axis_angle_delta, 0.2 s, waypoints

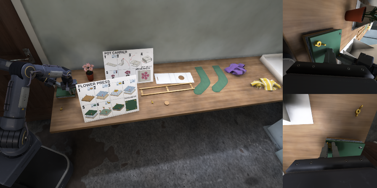R 558 -169 57, 0 0 -100, -64 77 0, 12. L 581 -68 57, 26 -71 -65, 23 -61 76, 0. Base. Camera -75 -865 1172, 59 13 -79, 33 -94 9

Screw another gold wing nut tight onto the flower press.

right position: 0.1 0.1 0.0; rotation: -0.01 -0.01 -1.00 26.3; gripper: 0.0
left position: 0.0 0.0 -0.4; rotation: 0.76 0.46 0.46 0.4; gripper: 0.1
base: 0.0 0.0 0.0
